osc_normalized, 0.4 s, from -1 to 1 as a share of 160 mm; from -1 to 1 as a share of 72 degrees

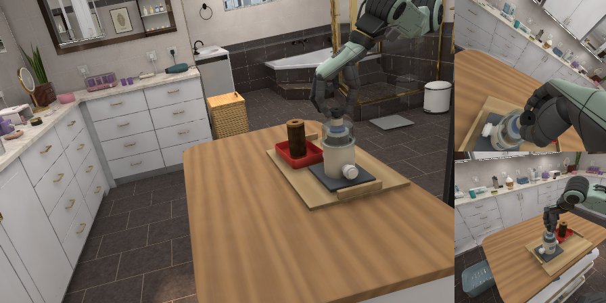R 425 376 992, 0 1 -100, 100 2 0, 29, tips 20 31 148, 31 80 150, 8 79 150, -13 52 67. Camera 533 1219 1271, 22 -90 -39, -97 -16 -18

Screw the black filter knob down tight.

[0.005, 0.003, 0.000, -0.003, 0.002, -0.490, 0.75, 0.000, 0.000, 0.000, 0.000, 0.000, 0.000, 0.000, 0.000, 0.000, 0.000, 0.000, 0.000]
